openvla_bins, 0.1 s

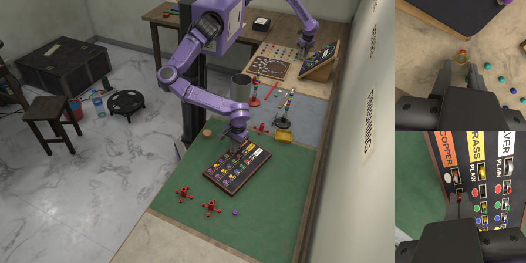R 166 75 1168, 1 71 70, 73 48 -49, 5. L 717 -516 1790, 1 70 71, -99 9 -8, 30. Base. Camera 930, -1 -71 -70

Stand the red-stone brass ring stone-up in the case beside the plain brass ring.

128 130 130 128 128 128 1 128 130 130 128 128 128 80 128 128 128
